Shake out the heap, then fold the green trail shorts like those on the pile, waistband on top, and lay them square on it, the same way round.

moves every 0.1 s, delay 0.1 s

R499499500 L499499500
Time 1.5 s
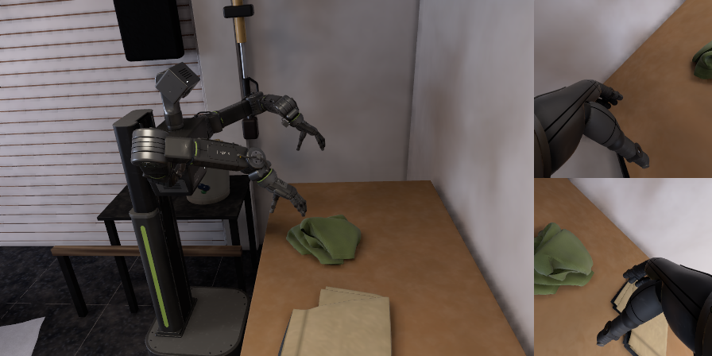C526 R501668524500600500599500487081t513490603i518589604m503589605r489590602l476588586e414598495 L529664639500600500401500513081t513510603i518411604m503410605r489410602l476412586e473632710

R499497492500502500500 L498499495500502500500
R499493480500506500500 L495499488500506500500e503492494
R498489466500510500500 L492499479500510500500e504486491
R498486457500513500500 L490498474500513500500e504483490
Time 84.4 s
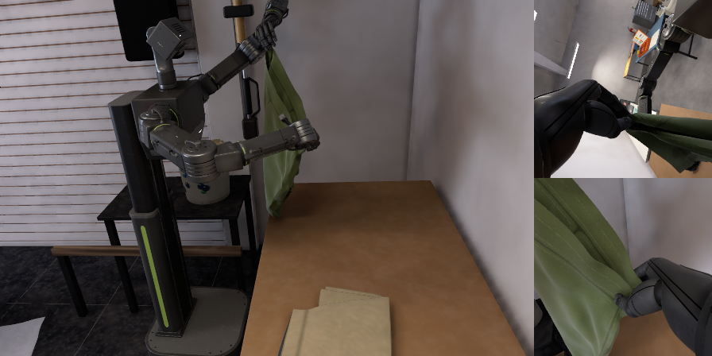C526 R515628566461566564579489561000t515541600i517553605m504552605r490548602l477549592e445609495 L495557604520582447561532572000t514461602i516452606m504457604r490459602l477458592e474570695

R497483493495507491500 L503501519501484510500
R496482493495508491500 L505502520499484511500e487504524
R496481493495509491500 L507502521498483511500
R495479493495509490500 L508504522497483512500
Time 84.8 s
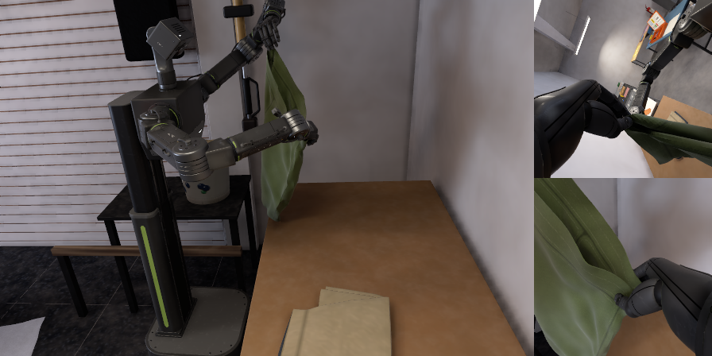C526 R515623563473573563582483555000t515541600i517553605m504552605r490548602l477549592e441606492 L497558610520585451542538583000t514461602i516452606m504457604r490459602l477458592e470571702

R495478493494509490500 L510504522496482512500
R495478493494509490500 L512505521496482512500
R495478493494509491500e485485494 L513505521497482511500
R495477494494509491500 L513505520497482511500
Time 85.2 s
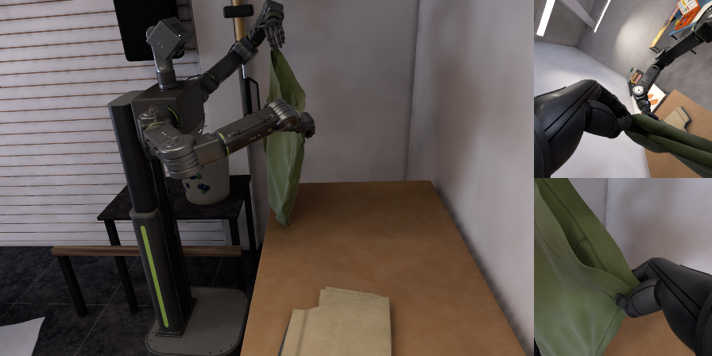C526 R514616560489579560585476547000t515541600i517553605m504552605r490548602l477549592e435602489 L500559617518585451518546587000t514461602i516452606m504457604r490459602l477458592e465573710

R495476495494509490500 L513505519496481510500
R493476497493510490500 L514506518496480508500
R491475497493510490500 L516506518495480505500
R488475498492511491500 L517507517495480504500e484503515
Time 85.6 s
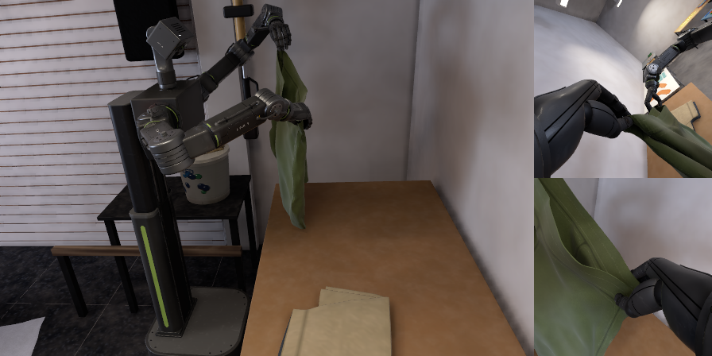C526 R514609558505583555587469539000t515541600i517553605m504552605r490548602l477549592e429597486 L505561624518585451492551586000t514461602i516452606m504457604r490459602l477458592e460576716

R486475499492511491500 L518507517495479503500
R486475500492511491500 L518507515495479503500
R487475500493511491500 L517508515496480503500
R489475501493510492500 L514507513496480503500
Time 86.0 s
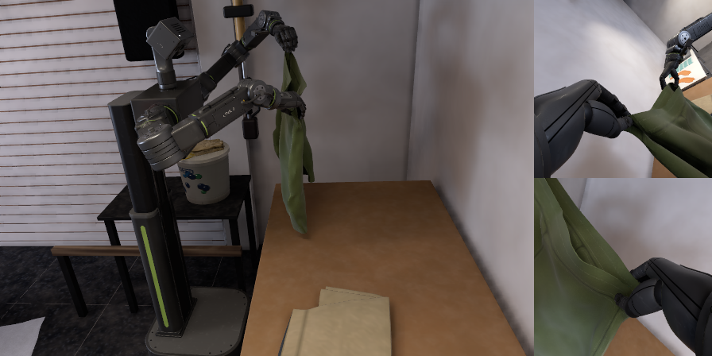C526 R510601557522586545587462531000t515541600i517553605m504552605r490548602l477549592e424594485 L512564630527583451470555578000t515461602i516452606m504457604r490459602l477458592e455577721

R492476501493510492500m500493497 L512508512496480503500
R495477502493510493500 L509508511497480502500
R496478502493510493500 L507507510499481501500
R497478502494510494500e505485505 L505507509500481500500
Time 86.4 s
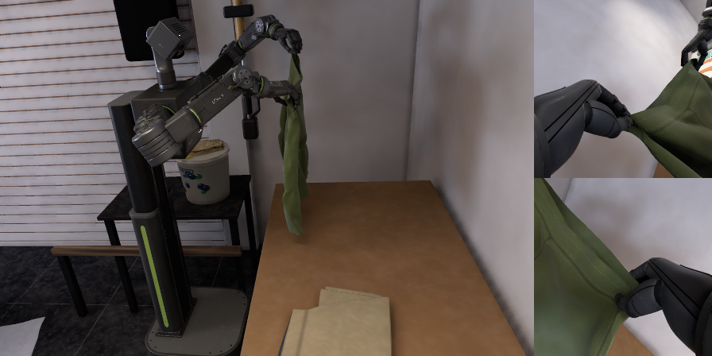C526 R508593557535587535587456523000t515541600i517553605m504552605r490548602l477549592e423591485 L517567635535582455451557565000t515461602i516452606m504457604r490459602l477458592e451578724

R498479502494510494500r500499500 L505506509500481500500
R499480503494510495500 L504506508500482500500
R499480504494509495500 L503506507500483500500e495493500
R500481503494509495500 L503507506500483500500
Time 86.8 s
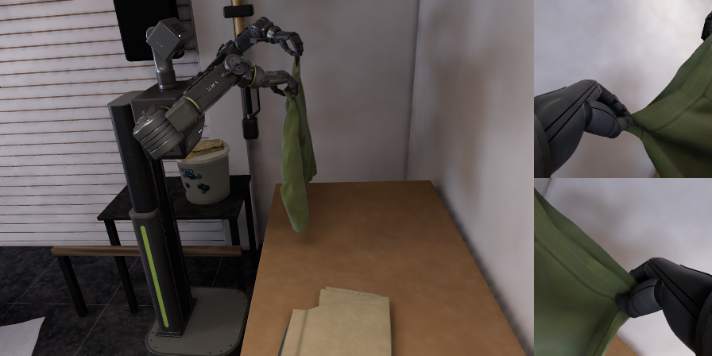C526 R508585557545586524586451516000t515541600i517553605m504552605r490548603l477549592e425586487 L519570638544582463437557553000t515461602i516452606m504458604r490459602l477458592e448577725

R500482503494508495500 L502506506500484499500
R501483503494508495500t500511495 L501505505500484499500
R501483504494508495500 L500505505500485499500
R502484504495507495500 L500505504500486500500
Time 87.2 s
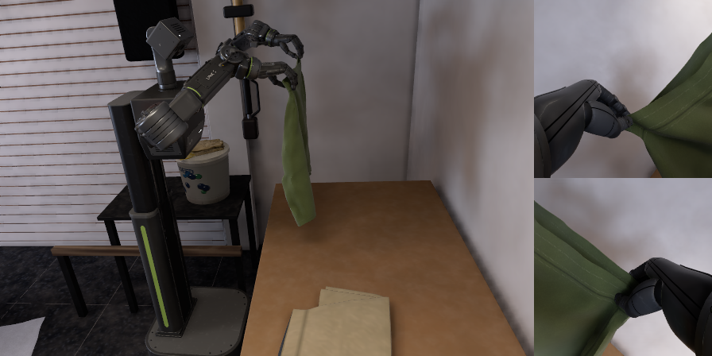C526 R509579558552584513584447511000t515541600i517553605m504551605r490547602l477549592e428581489 L521573640550582472428558540000t515461602i516452606m504458604r490459602l477458592e447575724

R502486504496507495500i500488496 L499504503500488500500
R501490502 L499503502500491500500
Rl500499500
hold
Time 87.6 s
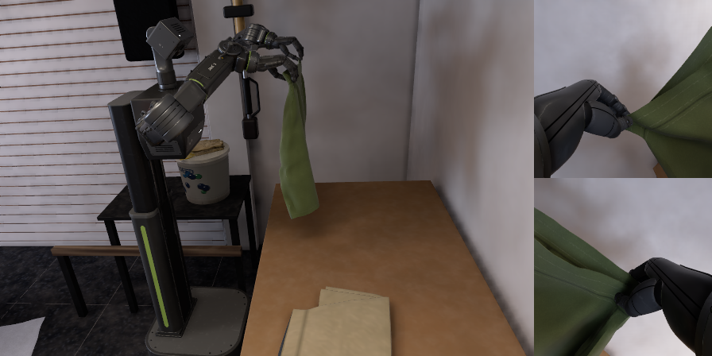C526 R510575559557582505582443507000t515542600i518553605m504550605r490547602l477549592e431577492 L521574642554582480423558528000t515461602i516452606m504458604r490459602l477458592e448573723

Rm500495498
R498499500t500511495
hold
Rr500499500
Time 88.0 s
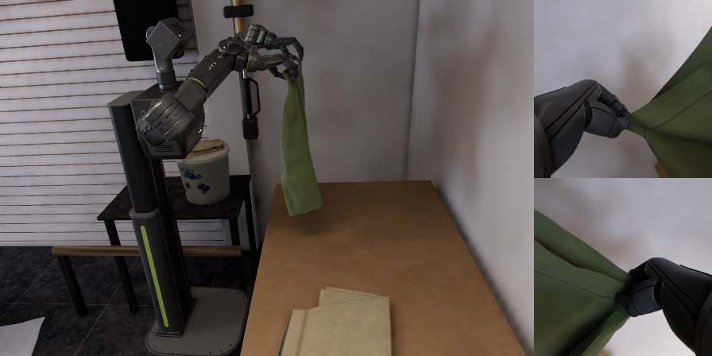C526 R510574559557582505581442507000t515542600i519553605m503549604r490547602l477548592e431577492 L521575642554582481423558527000t515461602i516452606m504458604r490459602l477458592e448573723

Rt500511494i498487495m500495498
hold
hold
hold
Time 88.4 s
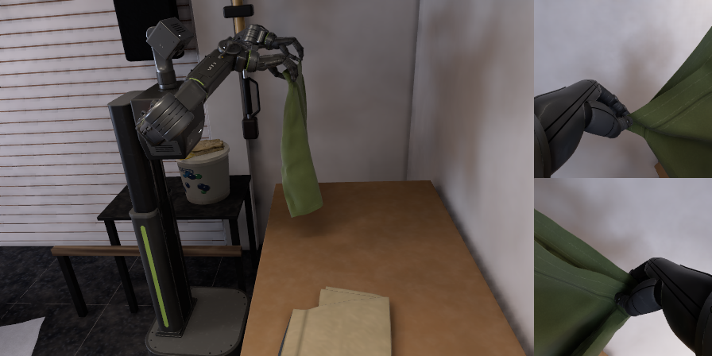C526 R510574559557582505582442507000t515542601i517553605m503549604r490546602l477548592e431577492 L521575642554582481423558527000t515461602i516452606m504458604r490459602l477458592e448573723

hold
hold
hold
hold
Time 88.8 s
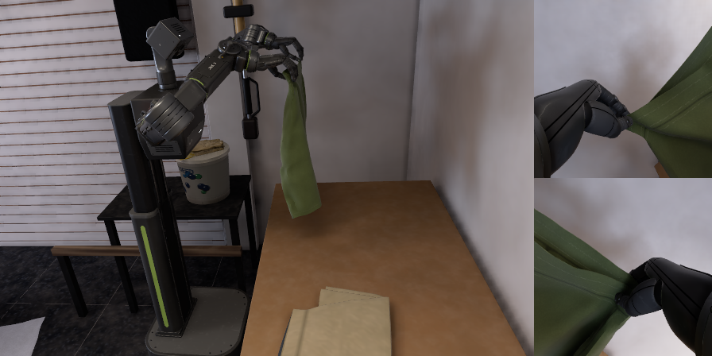C526 R510574559557582505581442507000t515542600i517553605m503549604r490546602l477548592e431577492 L521575642554582481423558527000t515461602i516452606m504458604r490459602l477458592e448573723

hold
hold
hold
hold
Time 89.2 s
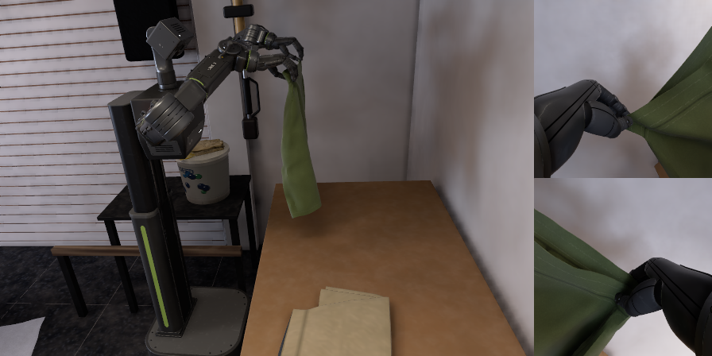C526 R510574559557582505581442507000t515542600i517553605m503549604r490546602l477548592e431577492 L521575642554582481423558527000t515461602i516452606m504458604r490459602l477458592e448573723

hold
hold
hold
hold
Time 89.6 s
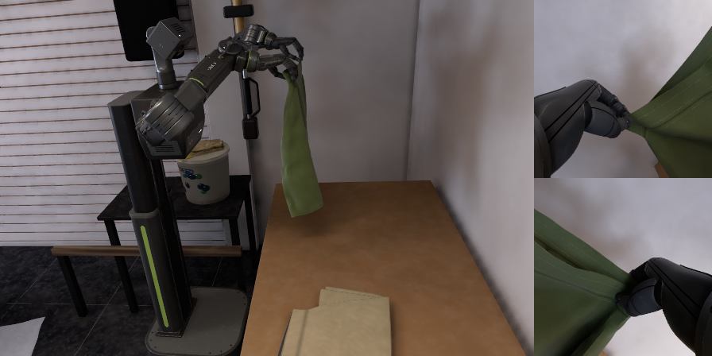C526 R510574559557582505582442507000t515542600i517553605m503549604r490546602l477548592e431577492 L521575642554582481423558527000t515461602i516452606m504458604r490459602l477458592e448573723

hold
hold
hold
hold
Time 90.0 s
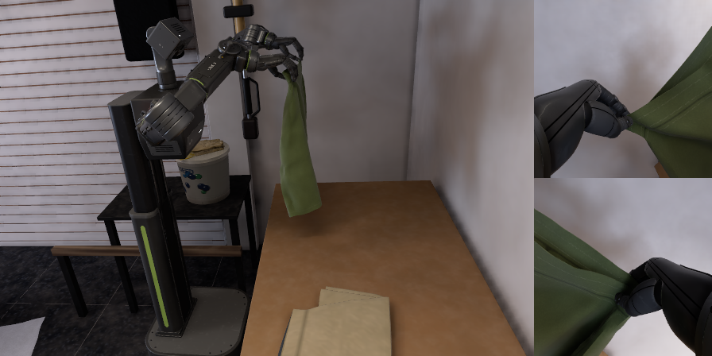C526 R510574559557582505581442507000t515542600i517553605m503549604r490546602l477548592e431577492 L521575642554582481423558527000t515461602i516452606m504458604r490459602l477458592e448573723

hold
hold
hold
hold
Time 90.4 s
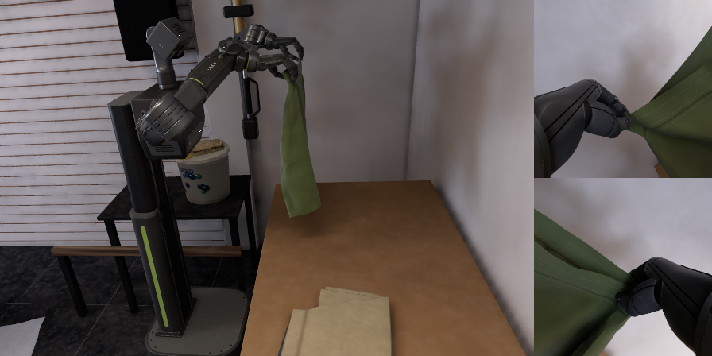C526 R510574559557582505581442507000t515542600i517553605m503549604r490546602l477548592e431577492 L521575642554582481423558527000t515461602i516452606m504458604r490459602l477458592e448573723

hold
hold
hold
hold
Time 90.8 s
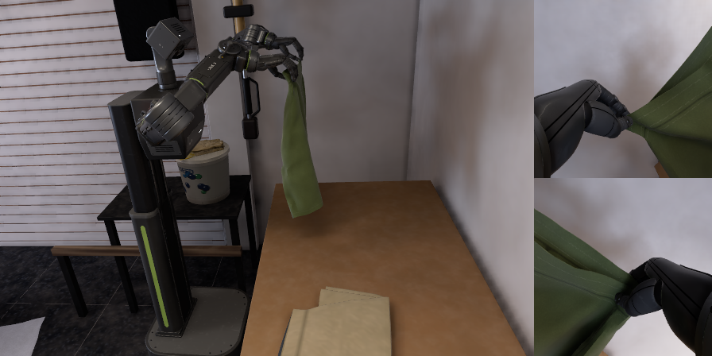C526 R510574559557582505581442507000t515542600i517553605m503549604r490546602l477548592e431577492 L521575642554582481423558527000t515461602i516452606m504458604r490459602l477458592e448573723

hold
hold
hold
hold
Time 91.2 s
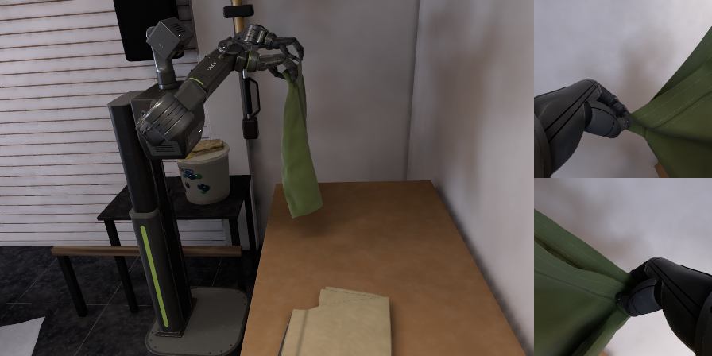C526 R510574559557582505581442507000t515542600i517553605m503549604r490546602l477548592e431577492 L521575642554582481423558527000t515461602i516452606m504458604r490459602l477458592e448573723

hold
hold
hold
hold
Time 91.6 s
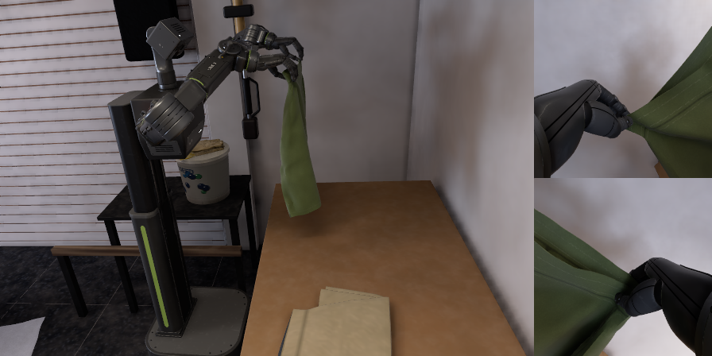C526 R510574559557582505581442507000t515542600i517553605m503549604r490546602l477548592e431577492 L521575642554582481423558527000t515461602i516452606m504458604r490459602l477458592e448573723

hold
hold
hold
hold
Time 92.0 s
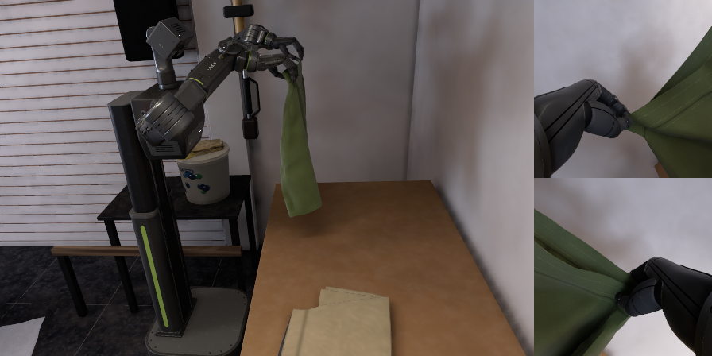C526 R510574559557582505581442507000t515542600i517553605m503549604r490546602l477548592e431577492 L521575642554582481423558527000t515461602i516452606m504458604r490459602l477458592e448573723

hold
hold
hold
hold
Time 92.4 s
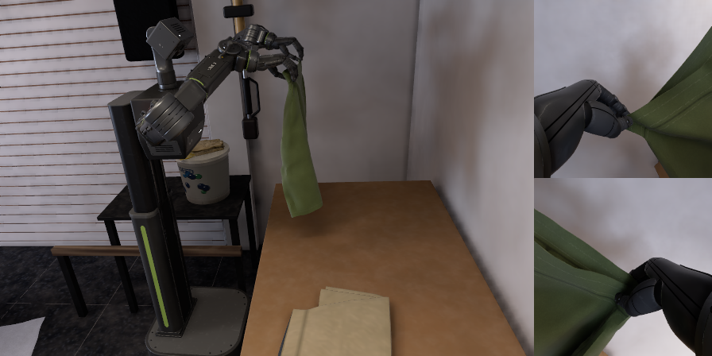C526 R510574559557582505581442507000t515542600i517553605m503549604r490546602l477548592e431577492 L521575642554582481423558527000t515461602i516452606m504458604r490459602l477458592e448573723

hold
hold
hold
hold
R513472498t501512494i500486495 L513472498t500484492i501515494
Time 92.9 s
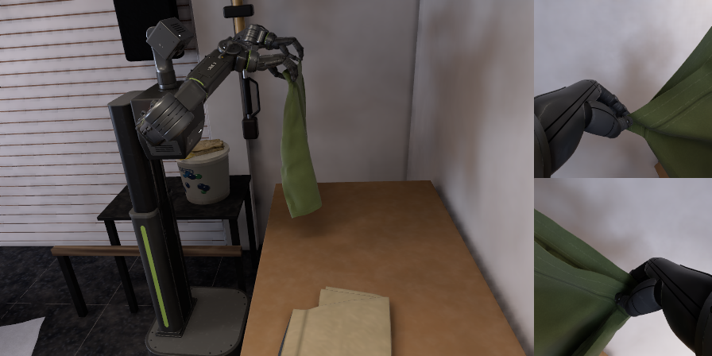C526 R510574559557582505581442507000t515542600i517553605m503549604r490546602l477548592e431577492 L521575642554582481423558527000t515461602i516452606m504458604r490459602l477458592e448573723

R524450496e516478518 L524450495t501483491e509473478
R524451496 L523451495
R508481498 L508481498i497515494m500503498l500501500
R475541503t500513493 L475541505t499483491
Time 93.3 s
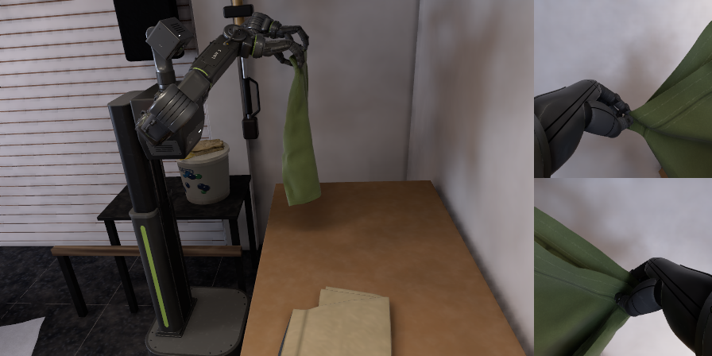C526 R517563558557582505582443507000t515542601i518553605m503549604r490546602l477548592e435572496 L527563641554582481423557527000t517460602i520453606m504458604r490459602l477458592e450567718

R447588508e471537472 L447588510e482547537
R447584509 L448584509r500501500e483545533
R471541506 L471540504m500503499e491521515
R517466497500500501500 L517466497501500501500e508480486
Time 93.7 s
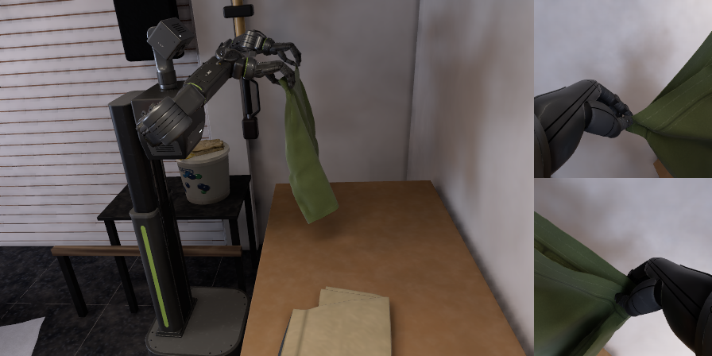C526 R506583559558581504581442507000t515542600i518553605m503549604r490546602l477548592e428580490 L516583643555581481423558527000t516460602i519453606m504458603r490460602l477458592e446577726

R551413491 L551414491e519452463
R549414491 L549415490t500482491e518454463
R523457496 L522456494e508478481
R477531504 L477531504e492518516
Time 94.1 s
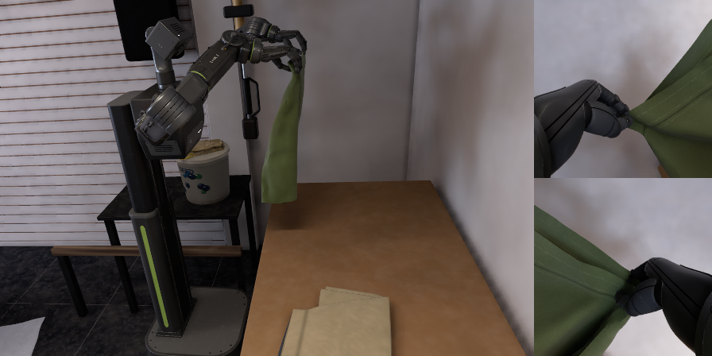C526 R516565558557582504582443507000t515542600i518553605m503549604r490546602l477548592e434573496 L527566641553583482422557528000t516460602i519453606m504458604r490460602l477458592e450567719

R444584509 L445584511i498516493e482546537
R445582510 L445582510499501499500m500504498l500501500e483546534
R472541505 L471540504499501500500e492522515
R520467497 L519467496e508481486
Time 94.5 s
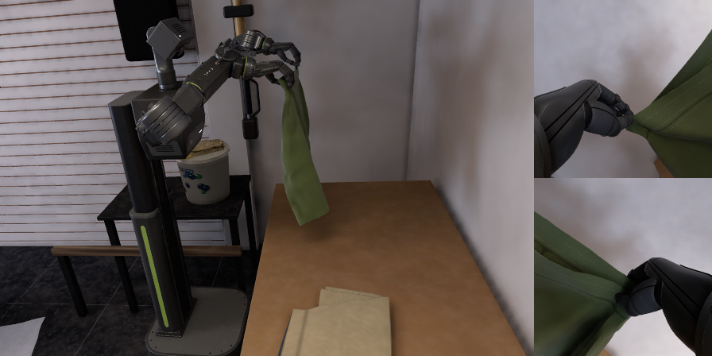C526 R505582559558581504581442507000t515542601i518553605m503548604r490546602l477548592e428580490 L516582643555581481423558527000t516460602i521453606m504458604r490460602l477459592e445577726

R553414490 L553414490i495515494e519452463
R549414491 L550415490
R521456496 L522456494r500501500
R476531504 L476531504i501517493
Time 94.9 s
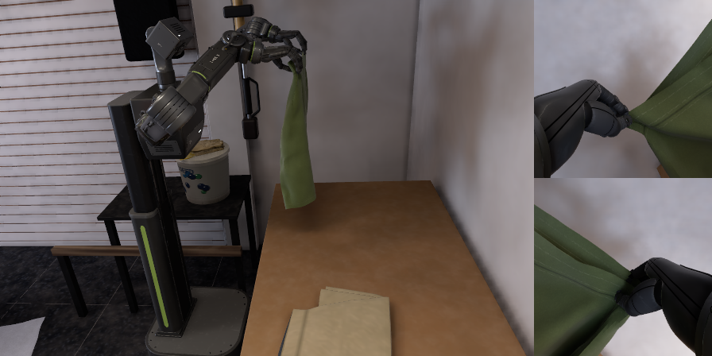C526 R516565558556582504582443507000t515542600i518553605m503548604r490546602l477548592e434572496 L527566641553583481422557528000t514459602i516453606m504459603r490460602l477459592e450567719

R444584510 L444584511e482546536
R446582510 L446582510
R470545506 L470545505
R505493499 L504493498
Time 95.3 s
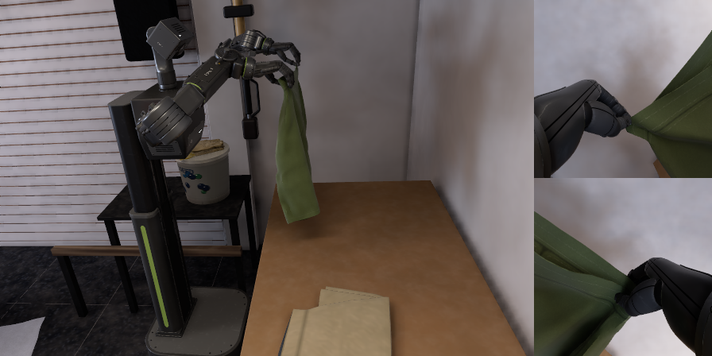C526 R505582559558581504581442507000t515542600i518553605m503548604r490546602l477548592e428580490 L516582643555581481423558527000t514459602i514453606m504459603r490461602l477459592e445577726

R526462495e512482511 L526462495
R525460495 L525460495
R512474497 L512475497
hold
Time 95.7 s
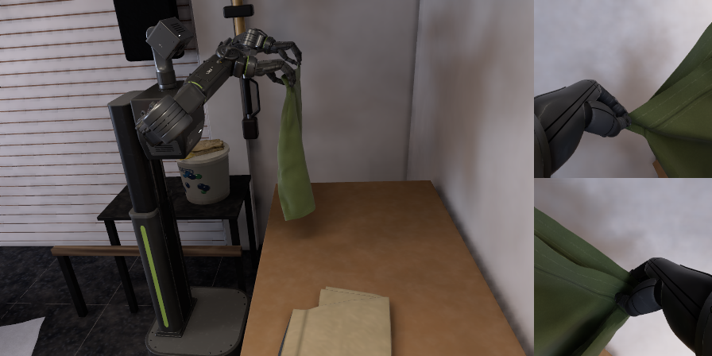C526 R510577559557582504582443507000t515542600i518553605m503548604r490546602l477548592e430578492 L521577642554582481423557527000t514459602i514453606m504459603r490461602l477459592e447573724

hold
hold
hold
hold
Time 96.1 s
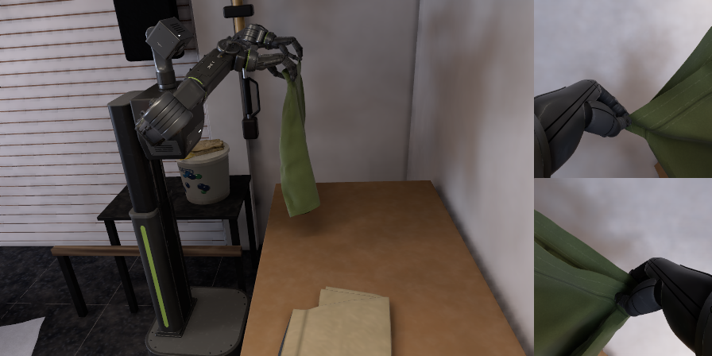C526 R510574559557582504581442507000t515542600i518553605m503548604r490546602l477548592e431577492 L521574642554582481423558527000t514459602i514453606m504459603r490461602l477459592e448572723

hold
hold
hold
hold
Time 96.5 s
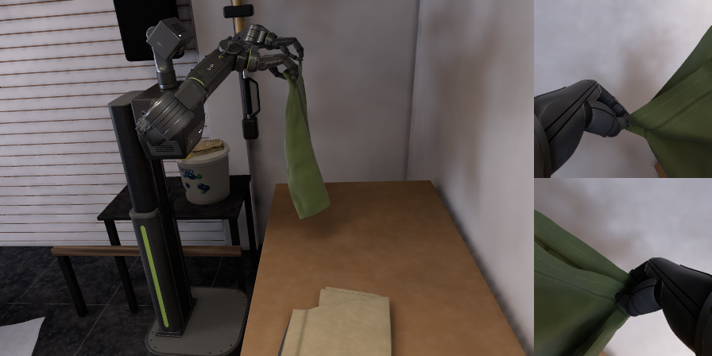C526 R511574559557582504582443507000t515542600i518553605m503548604r490546602l477548592e431577492 L521575642554582481423557527000t514459602i514453606m504459603r490461602l477459592e448572723

hold
hold
hold
hold
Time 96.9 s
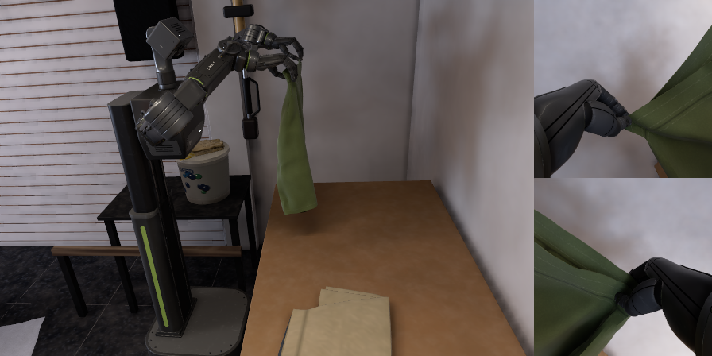C526 R510574559557582504581442507000t515542600i518553605m503548604r490546602l477548592e431577492 L521575642554582481423558527000t514459602i514453606m504459603r490461602l477459592e448572723

hold
hold
R498499500
hold
